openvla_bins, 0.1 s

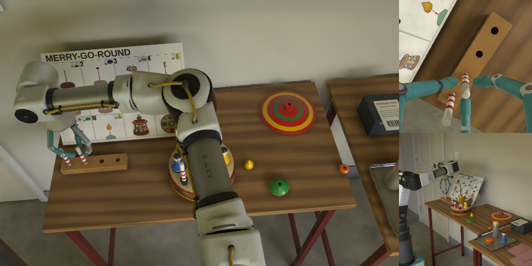R -355 52 1071, 5 58 81, 10 81 -58, 25, tips 0 -19 200, 16 9 199, -17 9 199. Base. Camera 979, -4 -58 -81

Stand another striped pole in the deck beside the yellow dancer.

128 128 128 128 128 128 37 128 128 128 128 128 128 128 128 128 128 128 128
